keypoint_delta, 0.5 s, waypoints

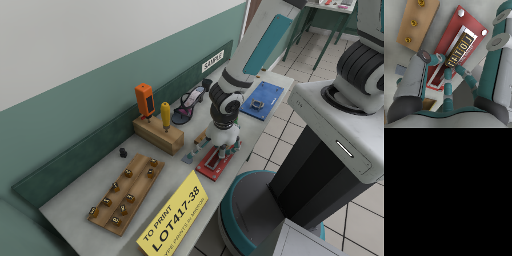R 122 541 438, 10 99 12, 55 5 -84, 26, tips 0 -23 147, 109 -35 133, 14 20 147, -9 12 146, -108 -35 134. Base. Camera 1379, 2 71 71, 100 -4 0

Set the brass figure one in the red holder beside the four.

R500496500497499504502500496t500501500i504499496m499498500r495507501l496499496 B500500500
